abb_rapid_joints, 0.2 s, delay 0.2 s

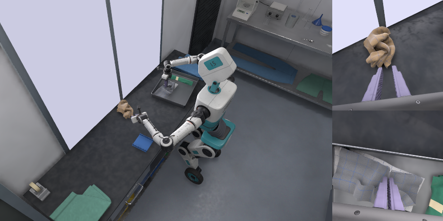R joints 96 17 -105 64 101 -81 34, 571 -111 39, 0 0 -100, 21 -98 0, 4. L joints 63 82 -74 106 84 -37 0, 552 375 61, 64 -28 -71, -40 -92 0, 25. Torso joints 252. Base. Camera -290 1231 1639, 33 -53 -78, -81 -58 6
T_ROB_R: MoveAbsJ [95.9,16.5,-105.0,64.1,101.3,-80.8,33.8], vmax, fine, tool0;
T_ROB_R: g_MoveTo 4.0;
T_ROB_L: MoveAbsJ [63.4,82.3,-73.8,105.6,84.5,-36.8,-0.5], vmax, fine, tool0;
T_ROB_L: g_MoveTo 25.5;
Set_torso [251.8];
Set_base [0.0,0.0,0.0];

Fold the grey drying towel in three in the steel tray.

T_ROB_R: MoveAbsJ [96.2,16.7,-104.9,64.5,101.3,-81.0,34.0], vmax, fine, tool0;
T_ROB_R: g_MoveTo 0.0;
